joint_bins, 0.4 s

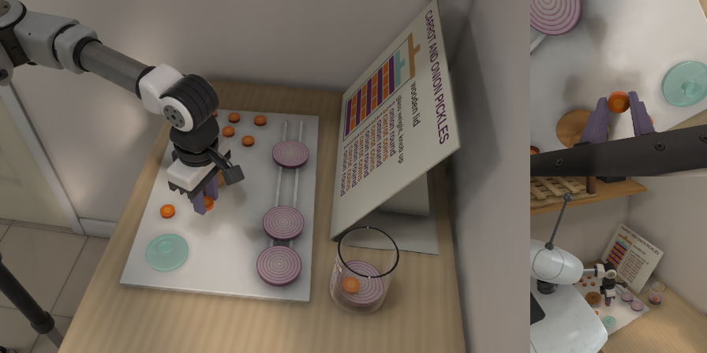R joints -97 95 90 121 86 87 -2, 576 244 62, 0 0 -100, -38 -92 -1, 27. Torso joints 605. Base. Camera 765 -260 717, -11 66 -75, 99 15 -1

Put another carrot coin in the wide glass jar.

172 137 111 91 113 135 120 42 127 128 128 128
